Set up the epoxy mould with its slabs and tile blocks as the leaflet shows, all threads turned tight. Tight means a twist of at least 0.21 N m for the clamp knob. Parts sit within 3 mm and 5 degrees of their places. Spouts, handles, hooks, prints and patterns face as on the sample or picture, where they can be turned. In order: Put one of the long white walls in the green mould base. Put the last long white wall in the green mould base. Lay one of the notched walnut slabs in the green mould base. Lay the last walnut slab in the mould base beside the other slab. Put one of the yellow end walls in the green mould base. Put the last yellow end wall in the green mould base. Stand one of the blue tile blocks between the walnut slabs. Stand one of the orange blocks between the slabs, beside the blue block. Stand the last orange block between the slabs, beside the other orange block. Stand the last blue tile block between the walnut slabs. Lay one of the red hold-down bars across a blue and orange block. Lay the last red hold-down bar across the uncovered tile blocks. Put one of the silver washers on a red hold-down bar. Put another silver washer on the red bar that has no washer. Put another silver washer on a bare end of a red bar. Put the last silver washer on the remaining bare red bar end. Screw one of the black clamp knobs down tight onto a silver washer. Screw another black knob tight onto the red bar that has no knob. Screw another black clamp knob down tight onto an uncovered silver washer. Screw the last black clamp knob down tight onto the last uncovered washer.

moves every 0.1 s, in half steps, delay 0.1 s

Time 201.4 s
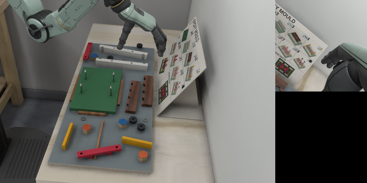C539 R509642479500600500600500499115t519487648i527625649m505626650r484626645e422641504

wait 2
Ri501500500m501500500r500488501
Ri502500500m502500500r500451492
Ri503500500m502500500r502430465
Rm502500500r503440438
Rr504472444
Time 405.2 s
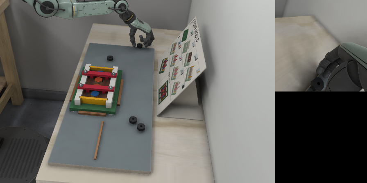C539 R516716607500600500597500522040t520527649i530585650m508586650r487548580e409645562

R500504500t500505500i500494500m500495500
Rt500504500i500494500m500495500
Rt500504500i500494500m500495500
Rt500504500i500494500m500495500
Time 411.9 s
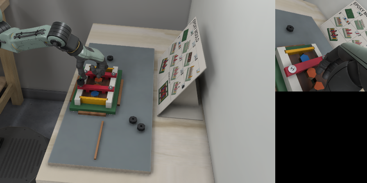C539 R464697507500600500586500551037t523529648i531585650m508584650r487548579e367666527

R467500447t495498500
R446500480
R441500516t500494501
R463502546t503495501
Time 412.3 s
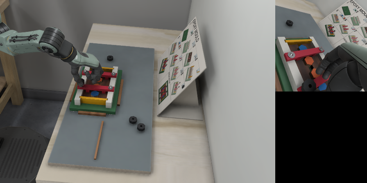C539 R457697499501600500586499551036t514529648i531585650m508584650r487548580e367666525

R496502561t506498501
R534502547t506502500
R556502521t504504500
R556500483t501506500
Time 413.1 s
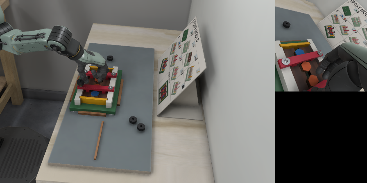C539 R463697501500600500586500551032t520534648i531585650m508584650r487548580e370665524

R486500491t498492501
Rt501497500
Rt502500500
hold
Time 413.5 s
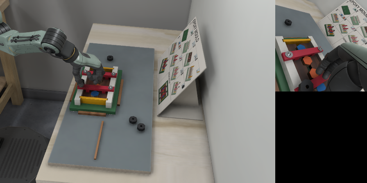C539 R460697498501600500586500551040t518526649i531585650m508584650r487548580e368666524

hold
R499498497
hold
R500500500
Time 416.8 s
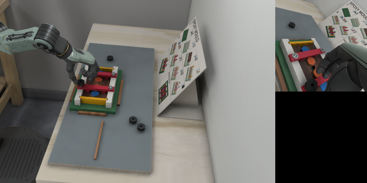C539 R454694500501600500586499551042t518525648i531587650m508586650r487548580e364667526

R500500500
hold
hold
hold
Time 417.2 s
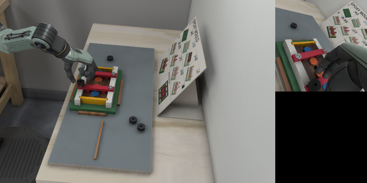C539 R453694500500600500586500551042t519526648i531587650m508586650r487548580e363667527

hold
hold
R500516500500496500500
R499530502500490500500
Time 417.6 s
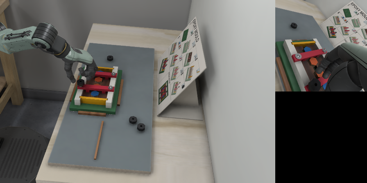C539 R452694500500600500586500551042t519526648i531587650m508586650r487548580e363667527

R499524502500488500500
R500512500500490500500t500501500i500497500m500498500
R500506500t500505500i500494500m500495500
R500504500i500494500
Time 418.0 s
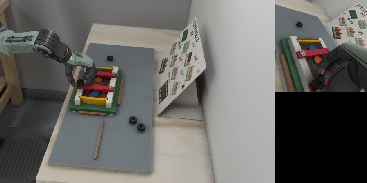C539 R452699500500600500582500558041t519526648i531586650m508586650r487548580e363667526

Rt500504500i500494500m500495500
Rt500504500i500494500m500495500
Ri500494500m500495500
Rt500499500i500493500m500495500
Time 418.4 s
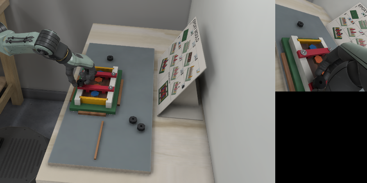C539 R452700500500600500581500558029t519531649i531578650m508579650r487548580e363667526

Ri500498499m500495500
R500500500500502500500t501508499i499495499m500497499r500500499
R500500500500520500500t502525494i498488496m500491496r500500497
R498500499500540500500t504538487i497481493m499484492r500500496
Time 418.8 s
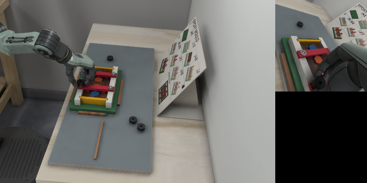C539 R453700501500600500582500557026t519530649i531575650m508575650r487548580e363667526

R500500500500558500500
R500500500500570500500t505540483i496477491m499480490r500500496
R500500500498570499500t505541482i496477491
R500500500498564499500t505541483r500500497
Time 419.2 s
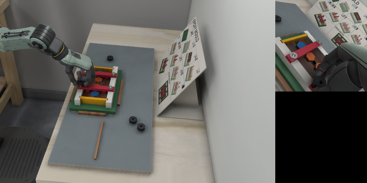C539 R452700500500600500598500519022t519534649i531574650m507575649r487548575e355668533

R500500500500562500500m499479490r500501497
R500500500500562500500
R498500499498562499500r500501497
R498500499498560499500
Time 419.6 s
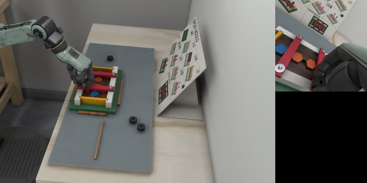C539 R453700501500600500596500471021t518534648i532573650m506575649r487549571e347668537

R498500499500560500500r500501497
R498500499500562500500
R498500499500564500500
R498500499500566500500r500501499
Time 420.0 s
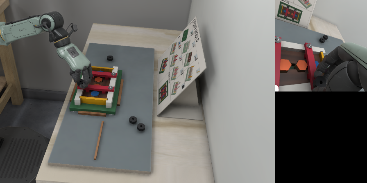C539 R453700501500600500572500431021t518534648i532573650m506575649r487550568e348668537

R498500499500570500500
R498500499502574501500
R498500499501566503500
R497500501499552502500
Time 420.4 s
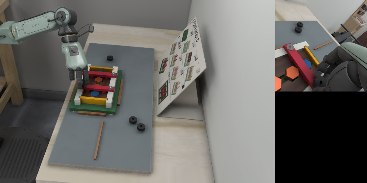C539 R453700500501600500526500404021t518534648i532573650m506575649r487551567e358668536

R497498501499538502500
R497498501500524500500
R497498501500512500500
hold
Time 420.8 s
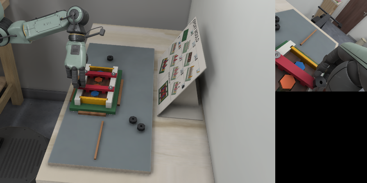C539 R453700500501600499495499400021t518534648i532573650m506575649r487551567e367667536

hold
Rt504526492i497486495m501487495
Rt501505499i499498499m500498499
Rt500499500i500501500m499500500
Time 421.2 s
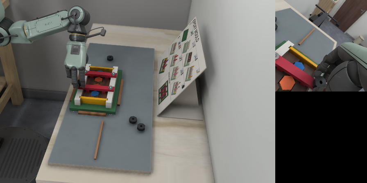C539 R453700500500600499493499400023t519533649i532574650m507576650r487551567e368667536

Rm499500500
Ri500500499m500500499
Rt500500499m500501500
Rt500497499i500503499m500504499
R500498500t500494500i499509500m501509500r500498505
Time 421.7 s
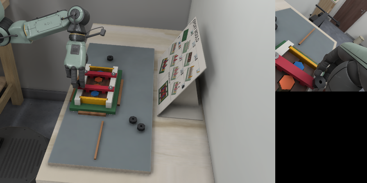C539 R452700500500600499494499400027t519531648i532576650m506578650r487551567e367667536

Rt500491500i499513500m501511500r500499506
Rt501495500i499509500m501507500r500500508
Rm501502500r500499507
Ri500499500m501500500
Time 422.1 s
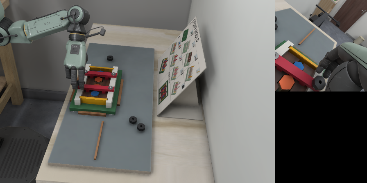C539 R452699500500600499494500400045t519524648i531588650m507588650r487550576e367667536

Ri500499500r500498504
hold
R499500502
hold
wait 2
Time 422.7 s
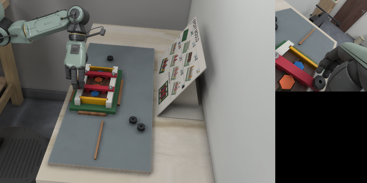C539 R452699501500600499494500400045t520524648i531587650m508588650r487548580e367667536

R500498500500478500500t500502500i500497500m500497500
R500498500500456500500t500503500i500499500m500498500
R498498499500450500500t501516498i499493499m500492498r500501498
R498498499500450500500t500501500i500499500m500499500r500501500
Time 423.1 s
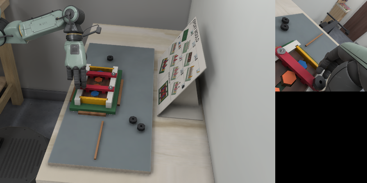C539 R452699501500600500520500402037t520529648i531585649m508584649r487548579e360668536

R500500500500448500500t500504500i500497500m500497500
R500500500501448498500t499494501i500502501m500503501r500500501
R500500500501450498500
R500500500500450500500
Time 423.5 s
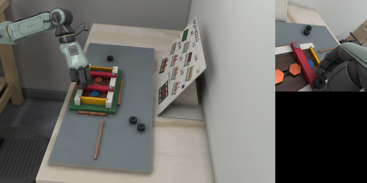C539 R453699501500600500552500415035t520530648i531584650m508583649r487549580e353668536

R500500500500450500500
R500500500501450498500
R498502499501450498500
R498500499501450498500
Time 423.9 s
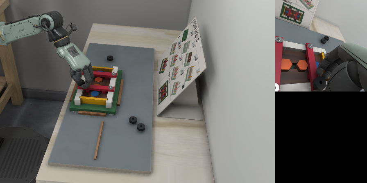C539 R453699501500600500581500441038t519528648i530584650m508585650r487549580e347668537

R500498500500450500500
R500500500500448500500
R501500498500448500500
R501500498500450500500
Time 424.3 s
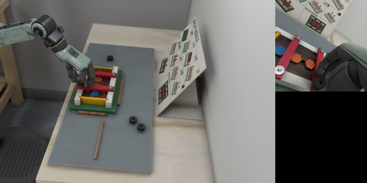C539 R452699501500600500597500477038t519528648i530584650m508585650r487549580e347668537

R500500500500450500500
R500500500500450500500
R500500500500450500500
R498502499500450500500
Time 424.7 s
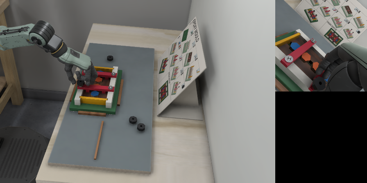C539 R453699501500600500599500516038t519528648i530584650m508585650r487549580e353668534

R501500498500448500500
R503498499502452501500
R504494500501472503500
R506490507
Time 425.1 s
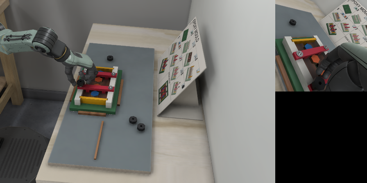C539 R453699501501600500587499550038t519528648i530584650m508585650r487549580e361667528

R508494531500500500500
R511498551
R532500546500500500500t502504500
R555500525t502508500
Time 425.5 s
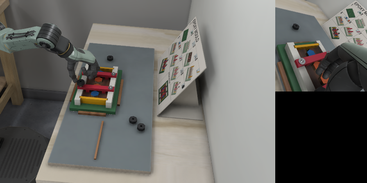C539 R455698507500600500586500551045t519521649i530584650m508585650r487549580e361667529

R559500486t500511499
R545502453t496515499
R510500440t491514498
R480500439t481514499
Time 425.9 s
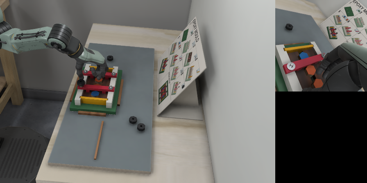C539 R463698505498600501586501550042t541523649i530584650m508585650r487549580e369666526

R460500464t475508499
R452498492t472497500i500502500m500501500
R461486507t475487501m500502500
R478478509t477480502
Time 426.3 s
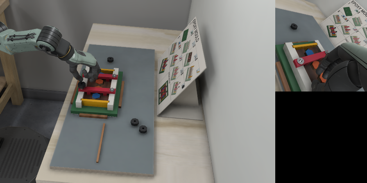C539 R454697502500600500586500551023t523544645i530585650m508585650r487549580e364667527

R493484495t484484501
R499498485t503492502
R500502487t512498502
hold
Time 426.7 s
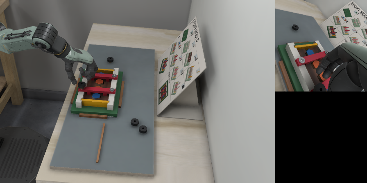C539 R453695500500600500586500551043t510524648i530586650m508587650r487549580e363667527

R499498502t507501500
R500498500
hold
hold
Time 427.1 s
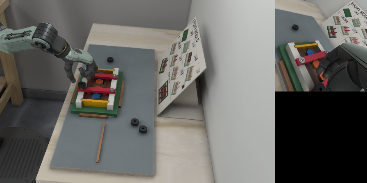C539 R452694500500600500586500551042t519526649i530586650m508587650r487549580e363667527

R502498494
R505496487
R508498486
R508502486
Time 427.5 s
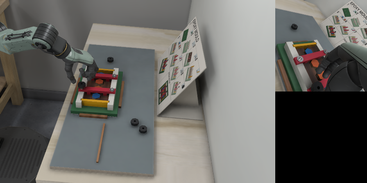C539 R453694498500600500586500551042t519525649i530586650m508587650r487549580e364667526

R504504491
R501502496
hold
hold
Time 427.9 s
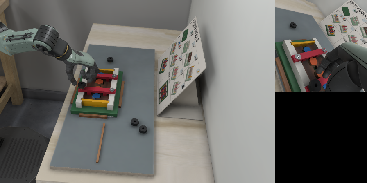C539 R454695497500600500586500551042t519525649i530586650m508587650r487549580e365666525

hold
R500514500500484500500
R500528500500466500500
R501524498500460500500
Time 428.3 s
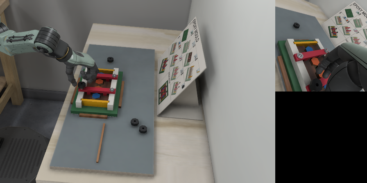C539 R454698497500600500579500561042t519525649i530586650m508587650r487549580e367666523

R501514498500464500500t500501500i500498500m500499500
R500506500500480500500t500505500i500494500m500495500
R499502502500494500500
Rt500504500i500494500m500495500
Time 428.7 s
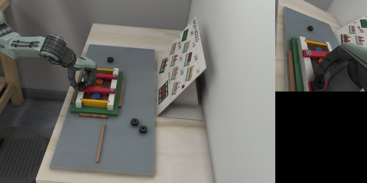C539 R454700497500600500567500574036t520528649i530583650m508584650r487549580e371665520

R500500500t500504500i500494500m500495500
Ri500494500m500495500
Rt500504500i500494500m500495500
Rt500499500i500499500m500495500
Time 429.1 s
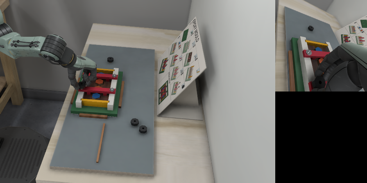C539 R454700497500600500567500574026t520532649i531576651m508577650r487549580e371665520

R500500500500502500500m500495500
R500500500500520500500t501515496i499491497m500494497r500500499
R498502499500540500500t502529491i498484495m499489495r500500496
R498500499500558500500t504536488i497481494m499486493
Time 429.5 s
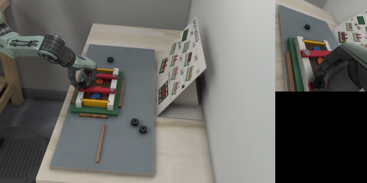C539 R454700497500600500575500566024t519532648i531574650m508575650r487549579e369665521

R500500500500568500500t505530491i497485495m499488495r500500496
R501500498498574499500t508532489i497483494m500486494r500500497
R501500498498574499500t511536486i496481493m500484493r500500497
R501500498498570499500t512540483i496479491m499481491r500500497
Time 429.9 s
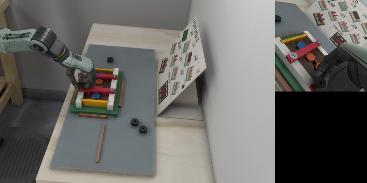C539 R454700497500600500598500520021t513535648i532573650m508575650r487549574e359668530

R501500498500568500500t514540483r500501497
R499500497500566500500r500501497
R500500496498562499500t517539483i495481492r500501497
R500500496498560499500
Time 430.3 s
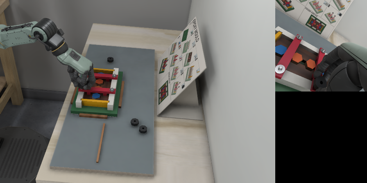C539 R454700497500600501596500471019t511536647i533572650m507576650r487550570e350668536

R499500497500562500500t520539483i495480492r500501498
R499500497500564500500
R499500497499560502500t523539483m499480490r500501499
R499498497499552502500
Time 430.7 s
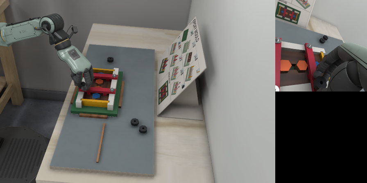C539 R454700497501600500573499432018t509536647i533571649m507576650r487551568e349668537

R499498497499540502500t525539483
R499498497499528502500
R496498499502516501500t528540483i494481492m500479490
R500498500502508501500
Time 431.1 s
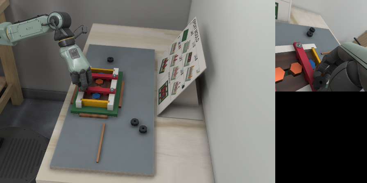C539 R454700497501600499555499416017t508537647i533571650m506575649r487551568e353668536

Rt527539482i494478490m500481491
hold
R501498503
R503498503500518500500i493476489m500484492
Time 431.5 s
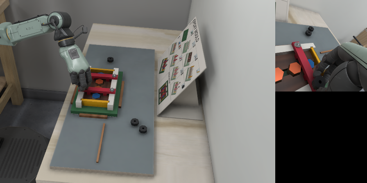C539 R454700496501600500554500416016t510537647i534572650m507573648r487551568e353668536

R504498501500538500500
R506498502499546502500i491475488
R506498502499546502500i489475488
R506498502502546501500
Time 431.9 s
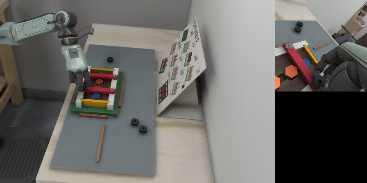C539 R454700496501600499528499404014t508539646i536570649m507572648r487551568e359668535

R504498501502548501500
R504498501501540503500
R504496501501530503500
R502496501502518501500m499482492
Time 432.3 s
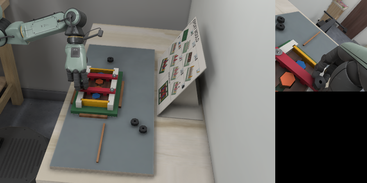C539 R454700496501600499504499400013t505540645i536569649m507574648r487551568e365667535

Rt531541483i489473488m499477490
hold
R500498500499506502500
R499498502
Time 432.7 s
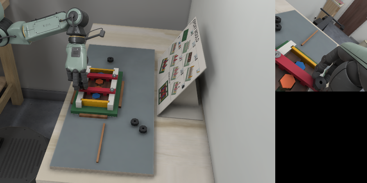C539 R454700496501600500500500400013t504539646i535568650m504573649r487551568e367667535

Rt532542481m502479490
Rt526537485i491476488m502481491
Rt513516497i496491496m501492497
Rt501500500i501500500m500499500
Rt502499500i501501500m499500500
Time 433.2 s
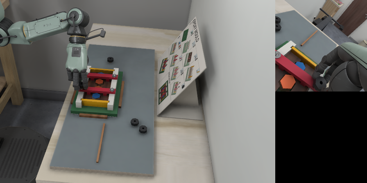C539 R455700496501600499499499400013t501539646i535568650m504574649r487551568e367667535

R497498501502504501500t502499500m499500500
Rt503499500i499502500m500500499
Rt502498500i499502499m500501499
Rt506494501i500507499m501505499r500499502
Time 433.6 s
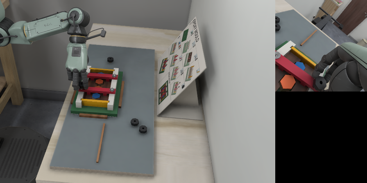C539 R455700497501600500498500400018t502537646i536570650m504576650r487551568e368667535

Rt512491503i499513500m502510500r500499506
Rt513491503i497517500m504513501r500497508
Rt510492502i497514501m503511501r500498508
Rt505496500i497506500m502506500r500499506
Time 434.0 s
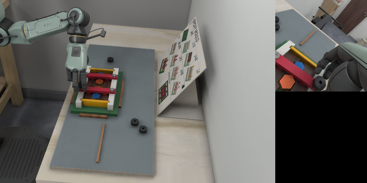C539 R454699497500600500498500400040t515527649i534585649m506588650r487549574e368666535

R500500500i498500500m501501500
R500498500t501500500m501498500r500500502
R500482500t501500500
R499464502500498500500m500499500
